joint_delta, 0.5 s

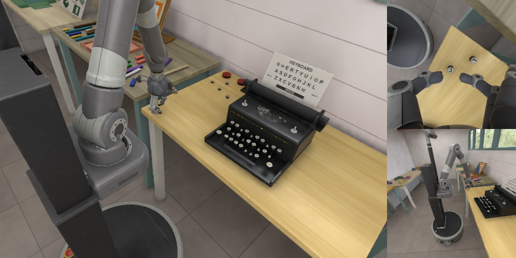R joints -22 23 12 127 -18 32 3, 427 230 35, 4 3 -100, 87 49 5, 34, tips 0 -30 158, 30 125 157, 0 27 160, -30 124 157. Torso joints 683. Base. Camera -136 -575 784, 52 53 -67, 74 -67 5

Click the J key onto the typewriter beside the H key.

R491524491501497470518484t500508500i500499500m500491500r500500500 B500500500
